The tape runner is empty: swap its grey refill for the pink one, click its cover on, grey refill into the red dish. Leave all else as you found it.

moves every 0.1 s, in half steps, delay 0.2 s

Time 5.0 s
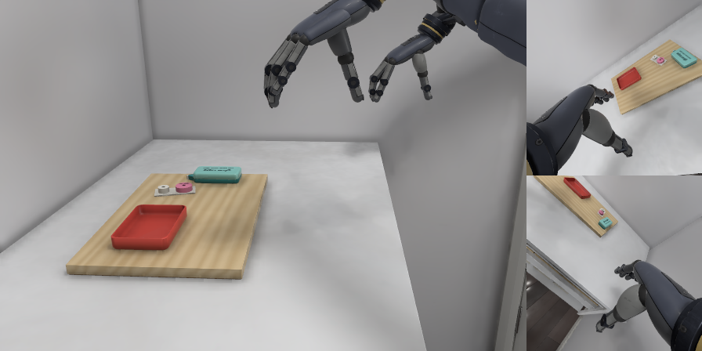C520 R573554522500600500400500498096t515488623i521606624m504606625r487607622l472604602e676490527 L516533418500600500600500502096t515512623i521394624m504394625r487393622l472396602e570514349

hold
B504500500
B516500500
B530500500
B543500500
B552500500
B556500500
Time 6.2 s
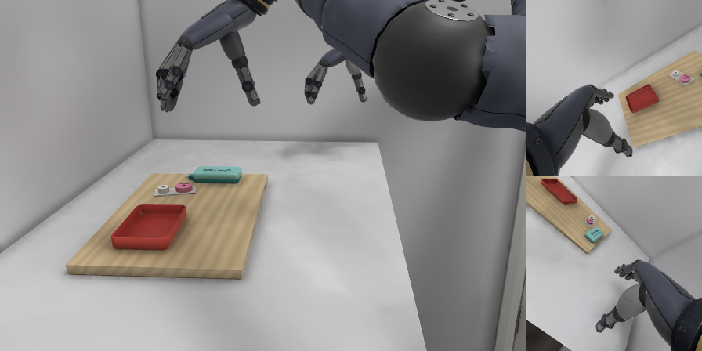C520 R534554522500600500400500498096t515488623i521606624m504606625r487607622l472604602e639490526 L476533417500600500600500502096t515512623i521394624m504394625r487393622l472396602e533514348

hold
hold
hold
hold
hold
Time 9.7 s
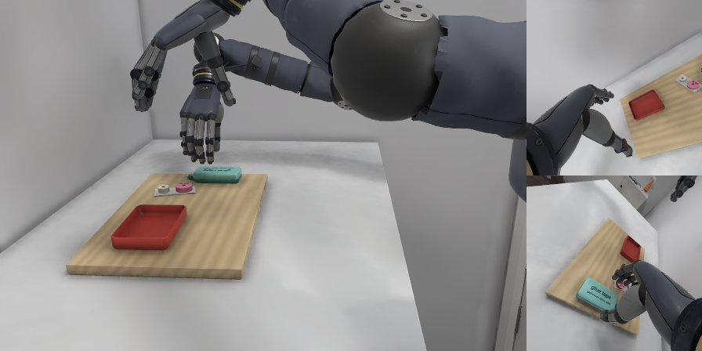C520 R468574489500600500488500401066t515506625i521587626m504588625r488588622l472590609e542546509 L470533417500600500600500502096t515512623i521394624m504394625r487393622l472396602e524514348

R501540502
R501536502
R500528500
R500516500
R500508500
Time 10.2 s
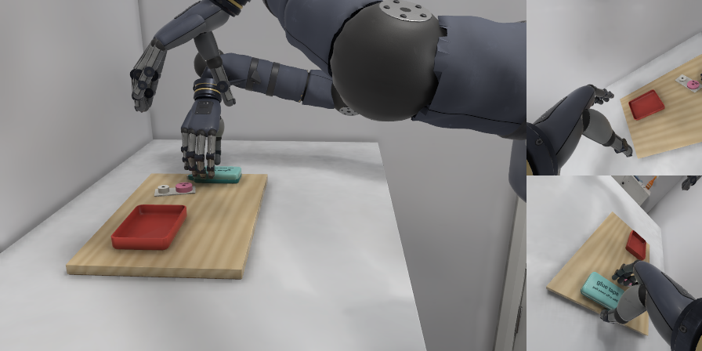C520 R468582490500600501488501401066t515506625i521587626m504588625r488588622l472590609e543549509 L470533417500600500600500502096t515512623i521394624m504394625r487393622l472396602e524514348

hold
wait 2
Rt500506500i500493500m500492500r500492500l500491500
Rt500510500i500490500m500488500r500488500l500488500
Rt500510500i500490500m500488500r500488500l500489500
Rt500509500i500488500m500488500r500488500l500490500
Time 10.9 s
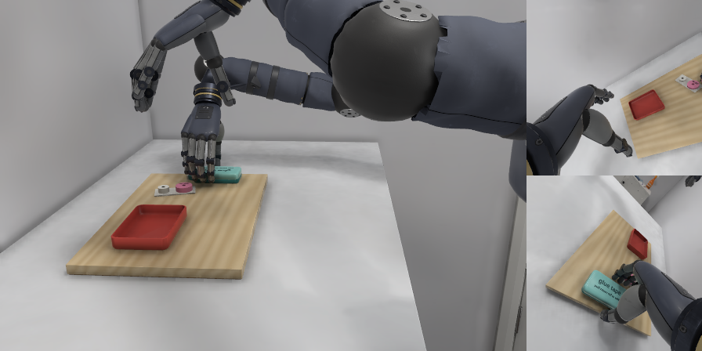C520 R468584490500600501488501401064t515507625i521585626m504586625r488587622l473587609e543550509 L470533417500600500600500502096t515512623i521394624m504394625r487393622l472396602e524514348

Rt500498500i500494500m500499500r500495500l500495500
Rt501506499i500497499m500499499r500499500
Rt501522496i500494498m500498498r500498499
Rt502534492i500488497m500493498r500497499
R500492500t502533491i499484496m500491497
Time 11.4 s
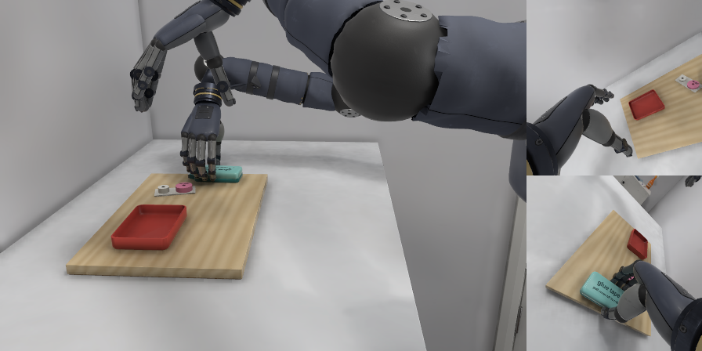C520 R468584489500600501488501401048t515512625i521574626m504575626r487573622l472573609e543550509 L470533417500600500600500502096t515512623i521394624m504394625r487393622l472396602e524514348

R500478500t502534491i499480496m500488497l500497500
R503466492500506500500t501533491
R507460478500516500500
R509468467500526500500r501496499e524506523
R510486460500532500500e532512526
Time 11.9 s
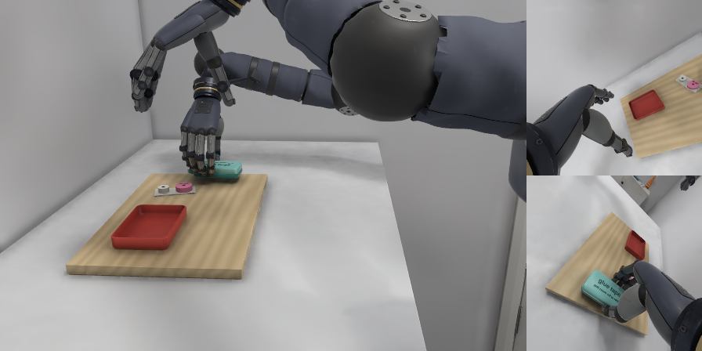C520 R468580489500600501486501401044t516516624i520575626m503575625r487574622l472571609e544549509 L470533417500600500600500502096t515512623i521394624m504394625r487393622l472396602e524514348

R512498459500536500500e533520524
R511500457498536501500
R512498454498536501500
R513498456500536500500
R511500457500536500500
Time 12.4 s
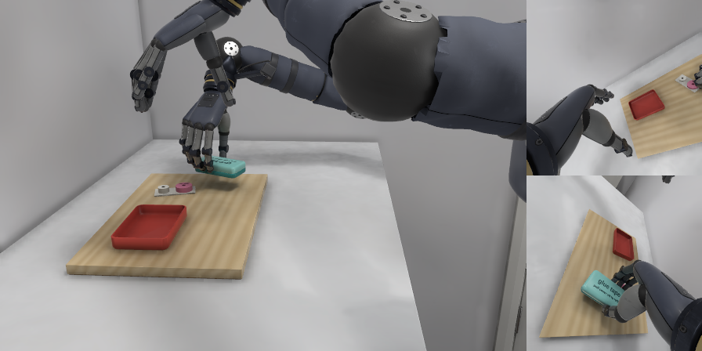C520 R471576478500600501457501410044t516516625i520575626m503575625r488574621l472570609e551553515 L470533417500600500600500502096t515512623i521394624m504394625r487393622l472396602e524514348

R511500457498536501500t500534490
R513500456497536499500
R513498456499536498500
R511500455500536500500
R511500455500536500500
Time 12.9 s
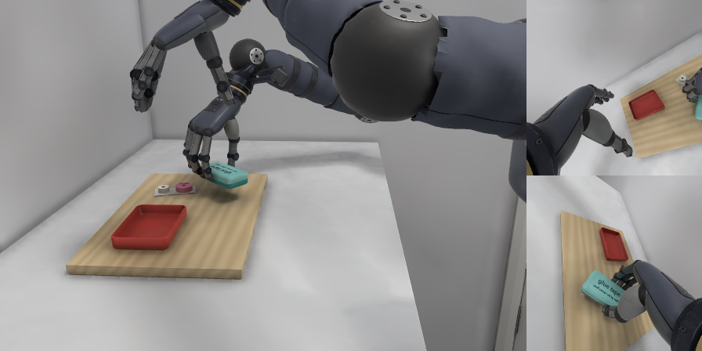C520 R474576466500600500429500430044t515516624i520575626m503575625r488574621l472570609e555556518 L470533417500600500600500502096t515512623i521394624m504394625r487393622l472396602e524514348

R511500455500536500500
R511498457500538500500t499533490m501488497
R513498456500538500500
R513498456500536500500
R511498455500536500500
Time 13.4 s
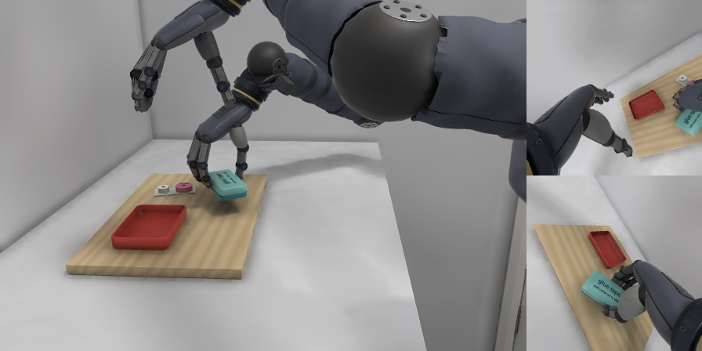C520 R477576454501600500409501458044t515516624i520575626m503575625r488574621l472570609e553559515 L470533417500600500600500502096t515512623i521394624m504394625r487393622l472396602e524514348

R511500455500536500500
R511504457500536500500
R512512459500534500500t502534491
R509522469500526500500
R504530483
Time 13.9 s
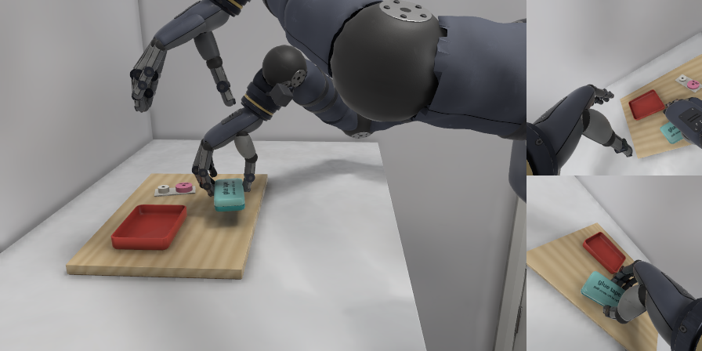C520 R480576442500600500400500492044t513516624i520575626m504575625r488575621l472570609e546562505 L470533417500600500600500502096t515512623i521394624m504394625r487393622l472396602e524514348

R500530496500504500500
R500524500
R502514499
R502506499
hold
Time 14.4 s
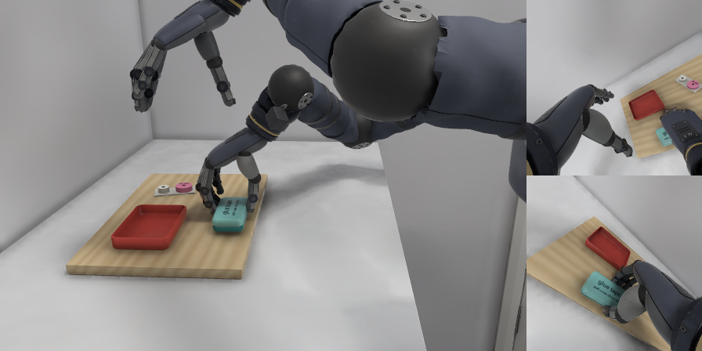C520 R482583438500600499400500505044t513516624i520575626m504575625r488575621l472570609e545566501 L470533417500600500600500502096t515512623i521394624m504394625r487393622l472396602e524514348

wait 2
Rt501518497i500491498m500494499r500498500
Rt500501500i500499500m500499500r500499500
Rt500499500i500501500m500501500r500501500l500502500
Rt500498500i500503500m500503500r500503500l500503500
Rt500497500i500504500m500504500r500505500l500505500
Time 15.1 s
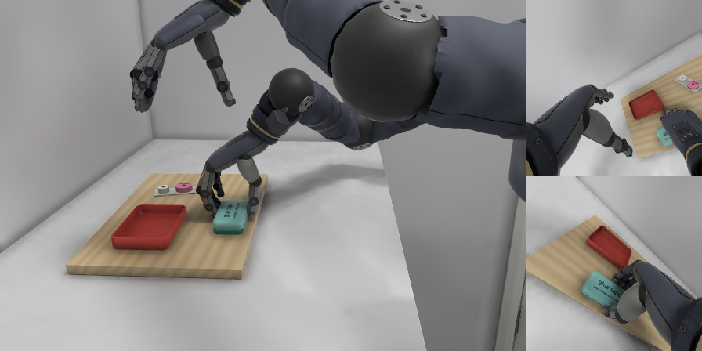C520 R482584438500600500400500505046t514515624i521575626m504575626r488575622l472570609e546566501 L470533417500600500600500502096t515512623i521394624m504394625r487393622l472396602e524514348

Rt500494500i500507500m500508500r500508500l500512500
Rt501491500i500510500m500510500r500510500l500517500
Rt501494500r500508500
Rt501498500
hold
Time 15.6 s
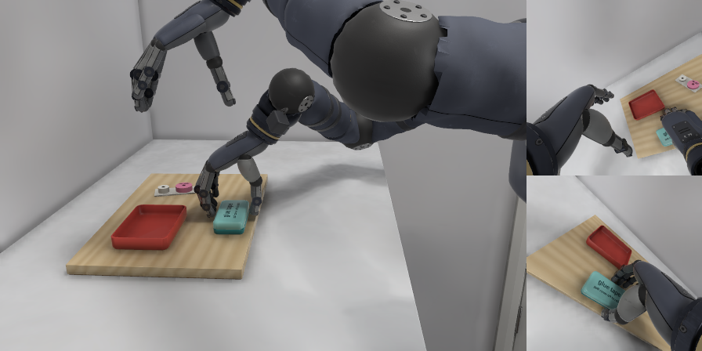C520 R482584438500600500400500505061t514507624i521583626m504584626r488584622l472584610e546566501 L470533417500600500600500502096t515512623i521394624m504394625r487393622l472396602e524514348

R500492500
R500478500
R500464506499498503500
R503456520494494507500
R506458536487488511500t500501500e533484552
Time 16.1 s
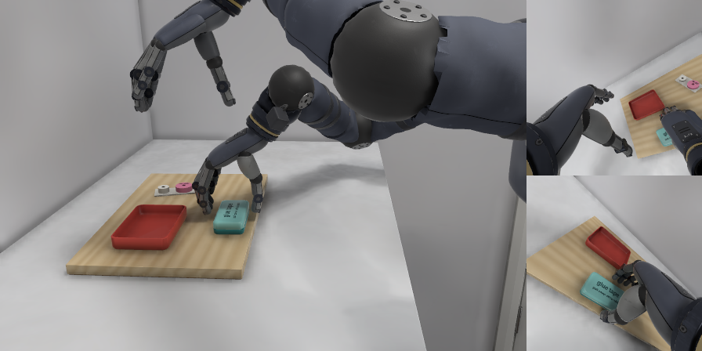C520 R482582438500600499400500505067t515505624i521588626m504588626r488588622l472589609e545566501 L470533417500600500600500502096t515512623i521394624m504394625r487393622l472396602e524514348

R509470550482482515500e560488573
R509480550483482517500
R507486540486484514500
R502492523490490508500
R501496508
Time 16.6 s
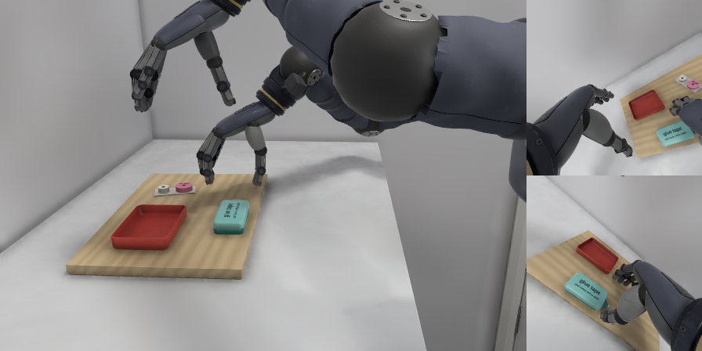C520 R483573447489599488401488493067t515506624i521588626m504588626r488588622l472589609e556562515 L470533417500600500600500502096t515512623i521394624m504394625r487393622l472396602e524514348

hold
R500500500
hold
Rt505502501i501503499m500501500
Rt530517500i502518496m500510501r500504500l500502499
Rt551543487i503532490m500528500r499517499l498506498
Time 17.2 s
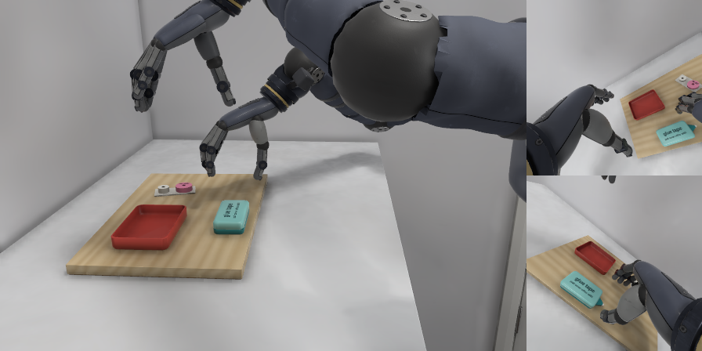C520 R483572450486598483402484490067t515506624i521588626m504588626r488588622l472589609e560562519 L470533417500600500600500502096t515512623i521394624m504394625r487393622l472396602e524514348

Rt550565469i504542481m501550488r497539490l492521489
Rt520573455i504534479m501551478r496545481l489528482
Rt490559460i502518486m501534478r496535479l490528477
Ri501507493r498513490l494516485
Rt492510492i499499502m500503497
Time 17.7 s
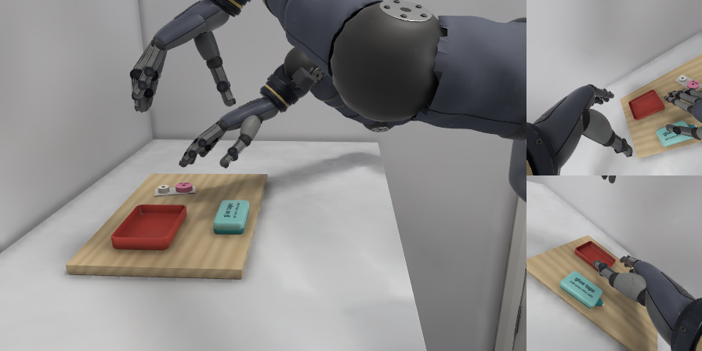C520 R483572450486598483402484490044t574581589i526636605m504645611r484632609l464610598e560562519 L470533417500600500600500502096t515512623i521394624m504394625r487393622l472396602e524514348

Rt496495506i494477517m499479515r500491508l499502497
Rt494479513i491445527m499431520r502453518l502480512
Rt483466513i492423519m501401488r505412497l510440510
Rt472457503i498433505m502420458r507415458l516423481
Rt471462496i501462497m503463456r506452451l512445460
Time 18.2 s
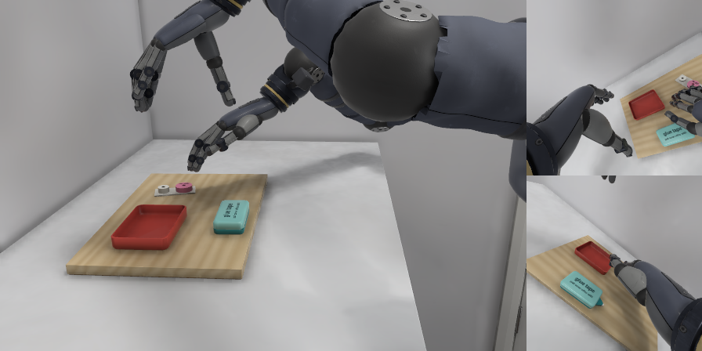C520 R483572450486598483402484490000t555589585i518602625m503603625r484608619l462608599e560562519 L470533417500600500600500502096t515512623i521394624m504394625r487393622l472396602e524514348

Rt479476493i501486497m501492479l509480465
Rt491490495m500498493r500499492
Rt495497496i500497499m500500495r500500494l501500494
R500502500499496503500t499498498l500500496 L504510505t500492501i500508501m500508500r500508500l500506503
R503502501495492508500t499499499 L509528513500502500500t500489501i500512501m500512500r500512500l500509505
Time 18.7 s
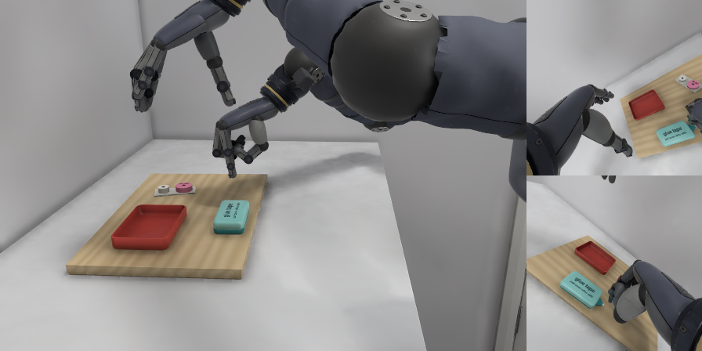C520 R483572450486598483402484490000t523546582i517550625m506543578r490540570l477538563e560562519 L470533417500600500600500502096t515512623i521394624m504394625r487393622l472396602e524514348

R503504503491488514500t499499499 L514546525500504500500t500488501i500513501m500512500r500512500
R503508503488482520500 L517562534500504500500t500489500i500510500m500511500r500511500l501506503
R503508503485480523500 L521570539500504500500t500491501i500504500m500502500r500506500l501505502e498524511
R501508504485480521500 L521572539500504500500t500498500m500502500r500502500l500501500e501500504
R503508501485478521500 L521572539500506500500t500493500i500502500m500502500r500502500l500503501e502484510
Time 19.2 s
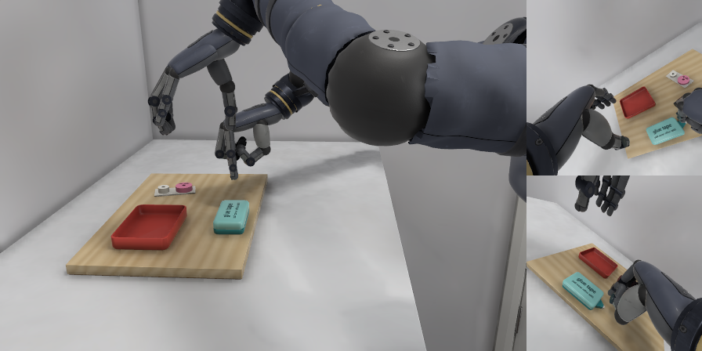C520 R483573450477594474406471480000t521544580i517548625m506544575r490540566l477538560e568562523 L474545423500600500600500500072t515497624i521411626m504409625r488409622l472406607e524520349

R503506501485478521500 L521572537500506500500t500483499i500509500m500506500e501494515
R501508504484478519500 L521570537t500499500i500501500m500501500e501516519
R501508504481478518500 L521572537502504499500t500506500m500501500e499532526
R501508502483480517500 L519564533500506500500
R501506502488486513500 L515548527
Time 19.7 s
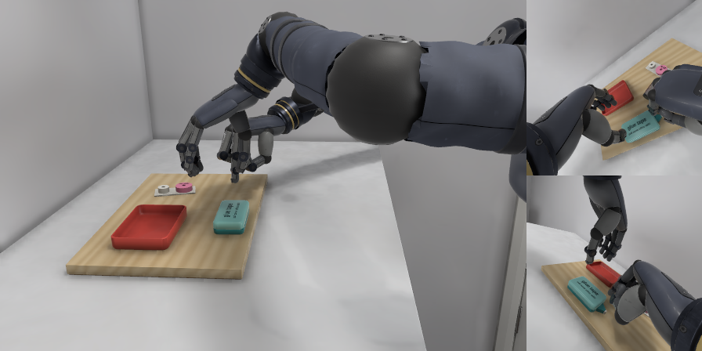C520 R483575450468583455419451467000t521544580i517548625m506544575r490540566l477538560e580560529 L480565434500600500600500495058t515487625i521415626m504412625r488412622l472409609e524520353

R499502503492492507500 L510530515
R499500503497496503500 L504512505
hold
hold
R501514497 L502514499
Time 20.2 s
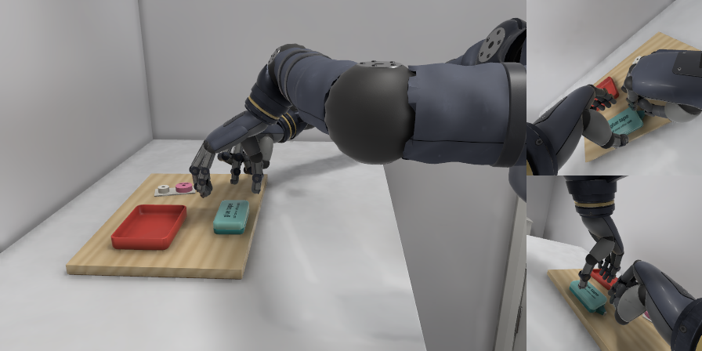C520 R483575451465576445427441465000t521544580i517548625m506544575r490540566l477538560e582558531 L482574439500600500600500493066t515494625i521412626m504412625r488412622l472410609e524526357

R503528497 L502530499502500499500
R501534497e501506497 L499538498
R499532498 L499536498
R501528497 L499528498
R502524499 L500516500
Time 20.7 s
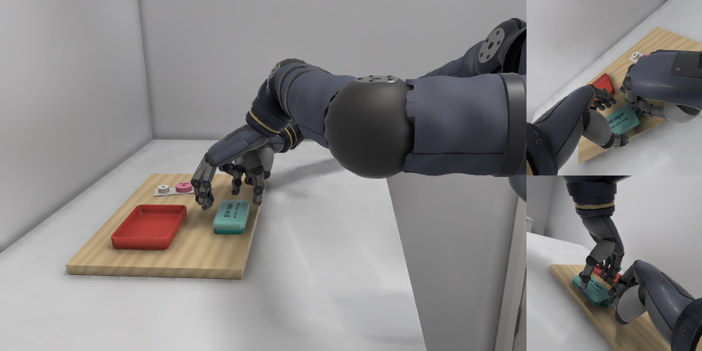C520 R483581450466576445427441465000t521544580i517548625m506544575r490540566l477538560e583559530 L483581439500600500600500493066t515494625i521412626m504412625r488412622l472410609e524530357

R502526499 L500508500
R499532498
R497536499
R497538497
hold
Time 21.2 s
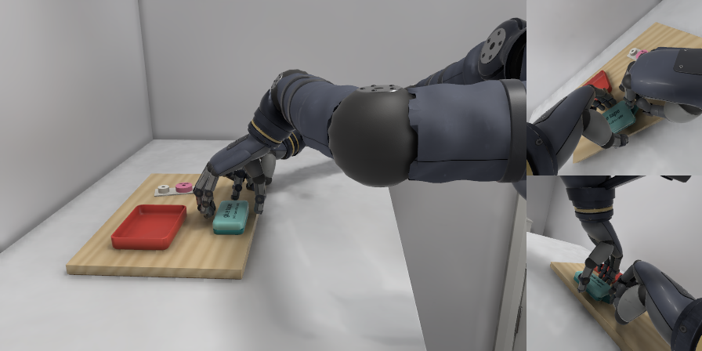C520 R484583450464574444428439466000t521544580i516553626m506544575r490540566l477538560e584561530 L483584439500600501600500493066t515494625i521412626m504412625r488412622l472410609e524532357

R495538498
R495536498i501493498
hold
Ri501489497
Ri501489497
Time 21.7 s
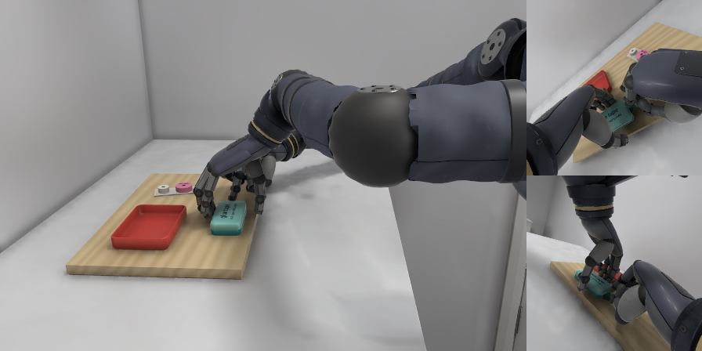C520 R484584450463574444429439466000t521544580i516556627m506544575r490540566l477538560e584562529 L483584439500600501600500493066t515494625i521412626m504412625r488412622l472410609e524532357

Ri502488496 L494504500
Ri502487496 L491506499
Ri502485495
Ri502484495
Ri503483494 L494502500
Ri503482494
Ri503482493 Lt500496500i500504500m500505500r500505500l500506501
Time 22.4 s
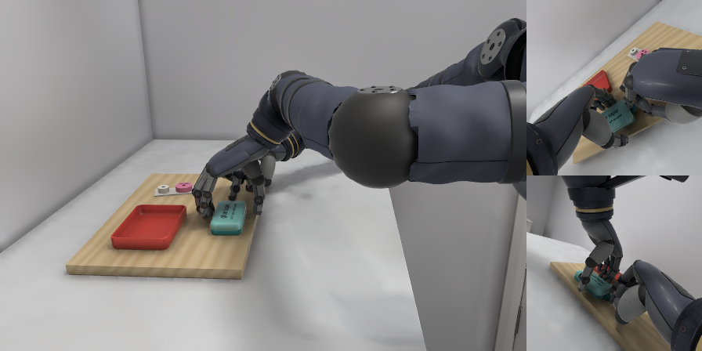C520 R484583450463574444429438466000t521544580i516555627m506544574r490540566l477538560e584562529 L483584439500600501600500493066t515494625i521412626m504412625r488412622l472410609e524532357

Ri503481493 Lt500489500i500511500m500512500r500512500l500513501
Ri504480492 Li500511500m500512500r500512500l500512500
Ri503479492 Lt500490500m500505500r500512500l500510499
Ri503478491 Lt500490500i500497500m500497500r500497500l500503500
Ri502492496 Lt500494499i500503499m500501499r500501500l500501500
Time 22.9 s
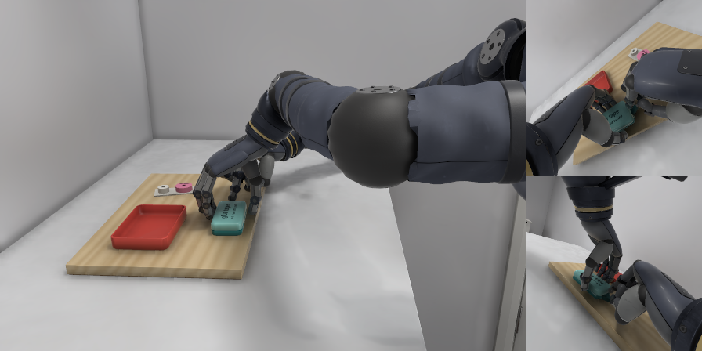C520 R483583450463574444429438466000t521544580i517554626m506544575r490540566l477538560e584562529 L482584439500600501600500493050t515485625i521420626m504420626r488421622l473422610e524532357

Ri502491496 Lt501483496i500511498m500506498r500503499
Ri500492497 Lt503472492i500518497m500511498
Ri499494497 Lt503470491r500504499
Ri501492497 L498498501t503468490i499519496m500511498r500504499l500503500
L498494501i499519497
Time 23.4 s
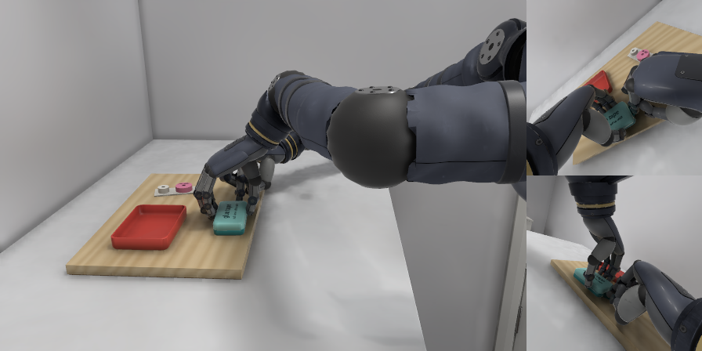C520 R484585450464575444428440465000t521543580i518544623m506544574r490540566l477538560e584562529 L482584439500600501600500493045t515482624i521422625m504422625r487423622l473425609e524532357

Ri500494497 L496488501t502469491
Ri500497499 L496484500
Ri500498499 L497474499
R498518501i499499499 L498468490500502500500e497476486
R498500501 L502474454500508500500e492478447
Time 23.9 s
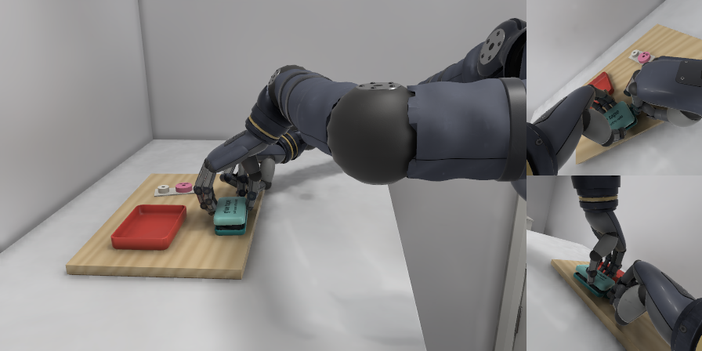C520 R484585450464575444428440465000t521543581i518544623m506544574r490540566l477538560e584562529 L482581439500600501600500493044t516481624i521422626m504423625r487423621l472428609e524531357

R497478499505498496500i500498499 L506486421499512498500t500468490r501504500e493490409
R497454497512492491500 L507492403499512498500e498496394
R497440497518484486500i499504502 L510494399500512500500e505498391
R499442496523480487500i499506502 L513496401500514500500e514500392
R497452497523480487500i499505502 L511500401499514498500e523502393
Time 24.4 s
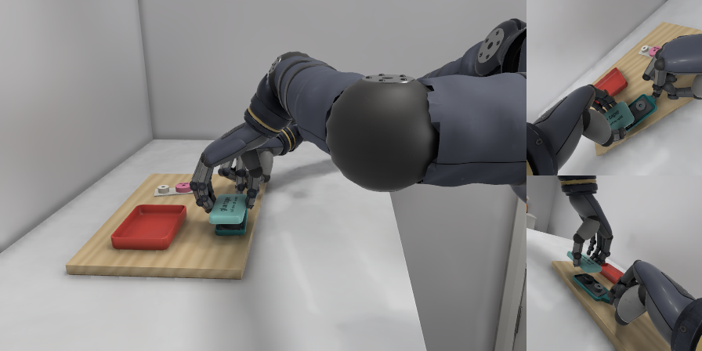C520 R483581450469579447427445461000t521543581i518543623m506544574r490540566l477538560e581559530 L483576424500600500599500486044t516481624i521422626m504422625r488423622l472428609e523527340

R497462499521482488500i500502501 L511500401499514498500e531502396
R497470499516486492500 L511500399499514498500e538500398
R501484497509492496500i500501500 L511498401499514498500e545500401
L511498401499514498500e550498408
L511498401500514500500
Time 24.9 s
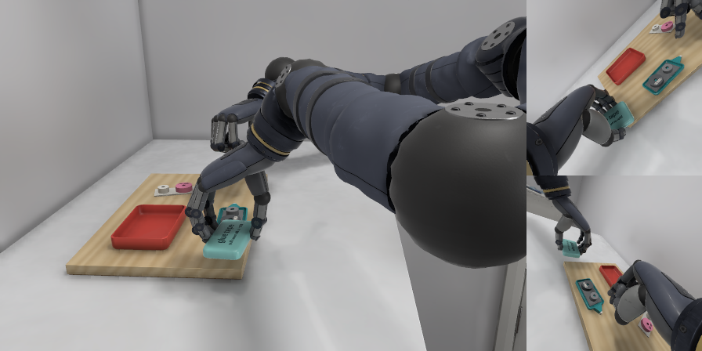C520 R483569450487590459430462439000t521544580i518547624m506544574r490540566l477538560e570554528 L486575396500600500596500473044t515481624i521422626m504422625r488423622l472428609e531527310

Ri500499500 L511498406500512500500
R500500500i500498500 L509498424499510498500t500469490m501511497
Ri500499500 L505500447499508498500
Ri500501500 L503500475
hold
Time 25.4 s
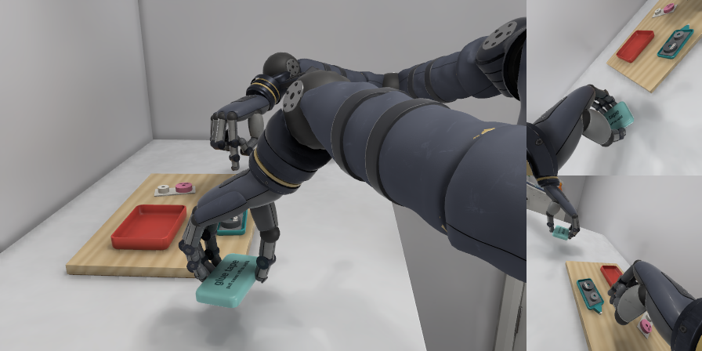C520 R483568450487591461431464438000t521544580i517547624m506544574r490540566l477538560e569554527 L489574371500600500592500461044t515481624i521422626m504422625r488423622l472428609e546528287

hold
Ri500502501 L498500501
hold
Rt500502506i498512503
Rt498491530i497530505
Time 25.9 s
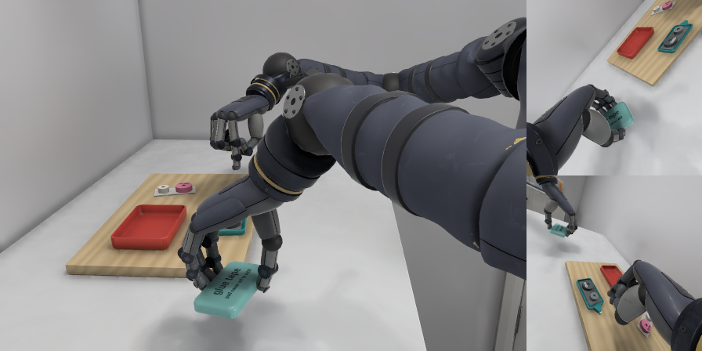C520 R483568450487591461430464438000t521544580i518546624m506544574r490540566l477538560e569554527 L490574367501600500592499460044t514481624i521422626m504423625r488423622l472428609e549528285

Rt495466543i497544502l501500500
Rt495447534i499543499
Ri500530496
Rt498474500i500519496
Rt499490498i500510497
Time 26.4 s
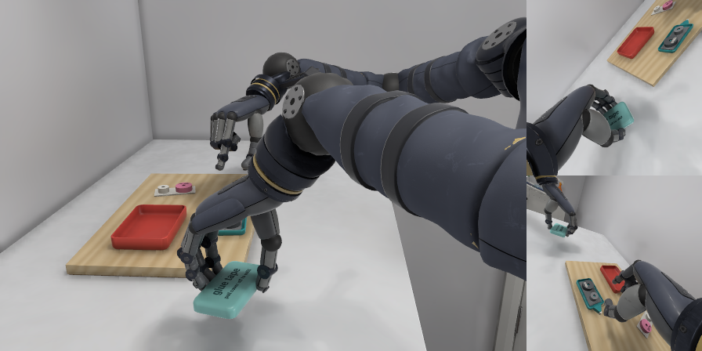C520 R483568450487591461430464438036t517514624i515586628m506544574r490540566l478539560e569554527 L490574367501600500592499460044t514481624i521422626m504423625r488423622l472428609e549528285

Rl501501500
hold
R499500498t500506501i500495501
R499504487506500498500t500511501i500488501
R498510477511500496500t500513501i500488501 Lt502469491i500519496r500505499
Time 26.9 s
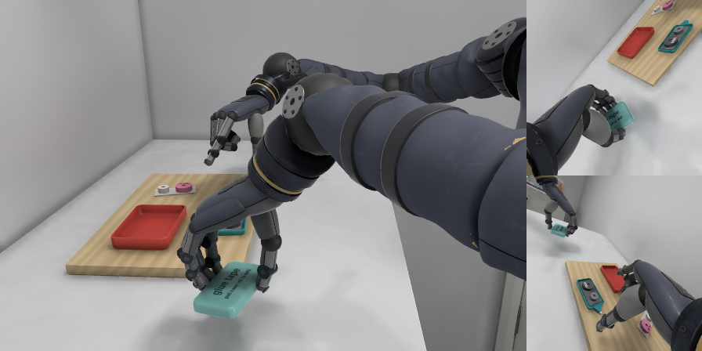C520 R483568450487591461430464438071t515489623i515605624m506544574r490540566l479539560e569554527 L490574367501600500592499460044t514481624i521422626m504423625r488423622l472428609e549528285

R497514469516500496500t500511498i500492499
R497516465519502495500t500510492i500491489
R496516463521502492500t500513483i500489484
R496516463521500494500t501510485i501490484
R496516463521500494500t500509490i501492492
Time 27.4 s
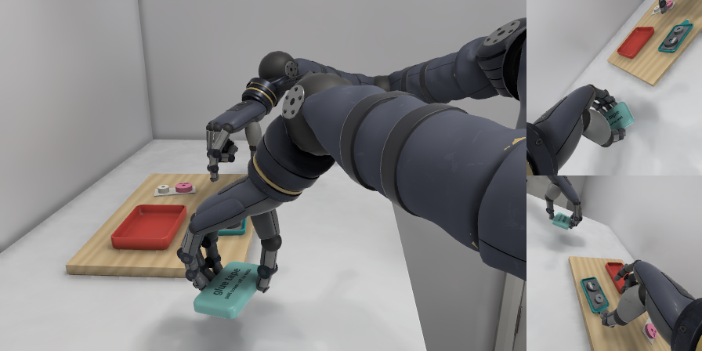C520 R483572443491596473429475434041t515508620i515584620m506544574r490540566l479539560e562554523 L490574367501600500592499460044t515482624i521423625m504423625r487423622l472428609e549528285

R496516461521500494500t499504499i500496499m500500499r500500499l500500499
R496516461521498494500t500501499i500498499m500499500r500501500
R497516465519498495500t501503498i501496498
R497512471516500496500t501509496i501491496m500500497r500500498l500500498
R498508479512500498500t500501499i500499500m500501500r500499500l500500501
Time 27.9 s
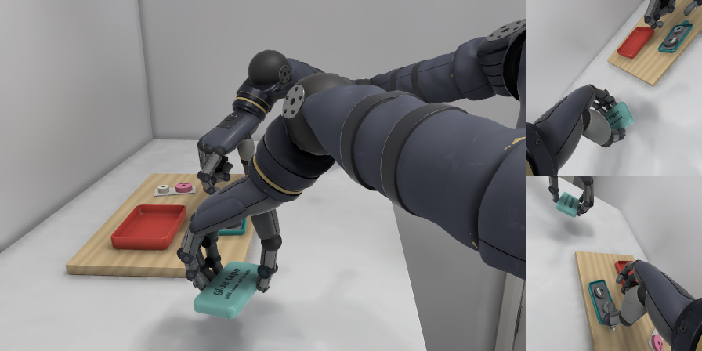C520 R482577433498600493428493431026t516518608i516575608m506543574r490540566l479539559e550555513 L490574367501600500592499460044t515482624i521423625m504423625r487423622l472428609e548528285

Ri499503501m500500501
R501502497r500500501
R501500502500500500500
Ri500501500
R500502500
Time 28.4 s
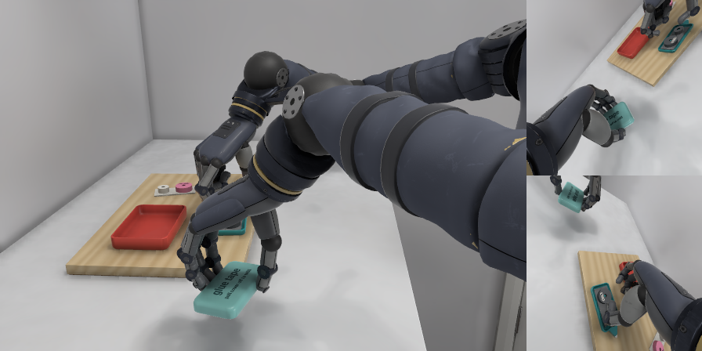C520 R482578430499600500428499430023t516520606i516573607m506543574r490540566l478539560e544554508 L490574367501600500592499460044t515482624i521423625m504423625r487423622l472428609e549528285

R502518499500498500500
R502532499499498498500
R502538499
R502536499
R500526500
R501516502
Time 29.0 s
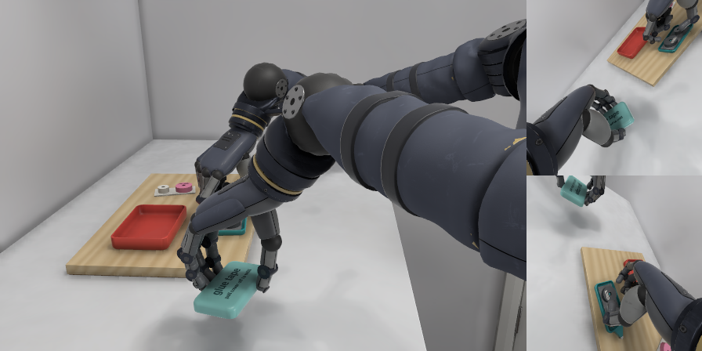C520 R482584430501600500429500430024t516520606i516574607m506543575r490540566l478539560e546557508 L490574367501600500592499460044t515482624i521423625m504423625r487423622l472428609e549528285

R501508502
hold
hold
Ri500499500
Rt501508500i501491500
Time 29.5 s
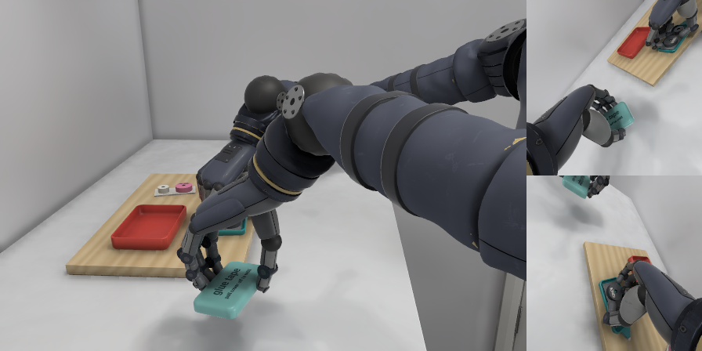C520 R482588430500600500429500430024t516520606i516574607m506543575r490540566l478539560e547558508 L490574367501600500592499460044t515482624i521423625m504423625r487423622l472428609e549528285

Rt501511500i501488500
Ri501493500 Lt503468491
Rt501500500i500499499
Rt500501498i501495497m500500498r500501498l501500498
Rt500505497i501491496m500500497r500500497
R500498500t500507497m500500497r500500497l501500497
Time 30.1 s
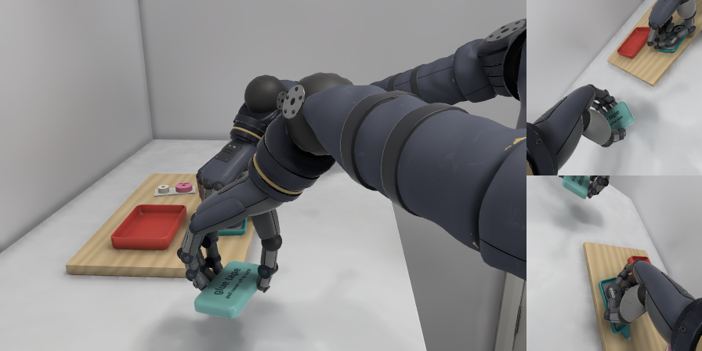C520 R482588430500600500429500430016t517525607i517568609m506543575r490540566l478539560e547558508 L490574367501600500592499460044t516482624i521422625m504423625r487423622l472428609e549528285

R502490499t501509497i502490496m500500497r500500497
R499484498i502489496m500500497r500500497l500500497
R500480500m500500497r500500497
R496470500502498499500t500509497m500500497r500500497l500500498
R487454499502496499500m501500497r500500497l500501498
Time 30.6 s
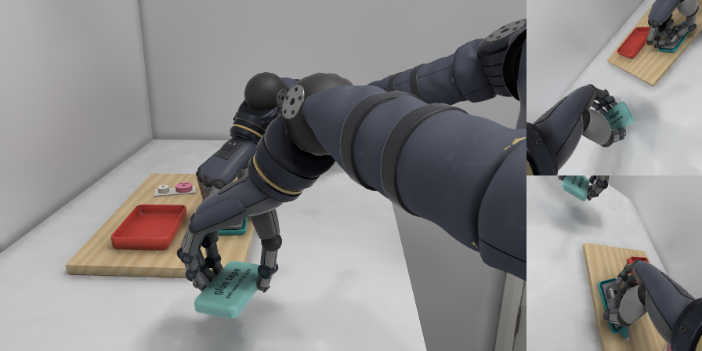C520 R482587430500600500429500430016t517525606i517567608m506543570r490540562l479539556e546558508 L490574367501600500592499460044t516482624i521422625m504423625r487423622l472428609e549528285

R457460495500490500500
R421482490500480500500m500500497r500501498l500501498
R396498486500476500500
R392500486498476501500
R408498488499478503500m500501498r499501499l500501499
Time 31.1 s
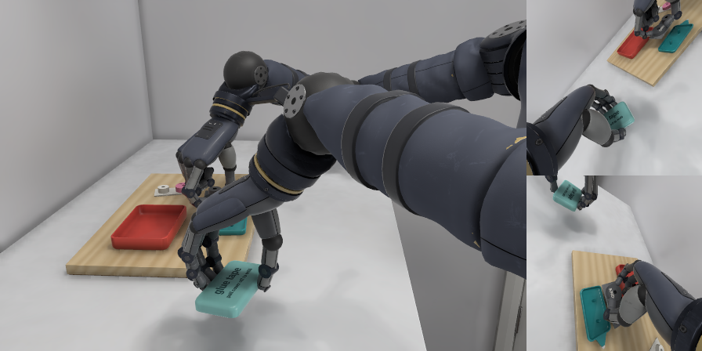C520 R472578429501600500435501424016t518525607i517567608m507543566r491540558l479540553e539553502 L490574368501600500592499460044t516482624i521422625m504423625r487423622l472428609e549528285

R430498491501482502500
R457500495501490502500 Lt501468491i499519496
Rm500501500r500502499l500500499
hold
hold
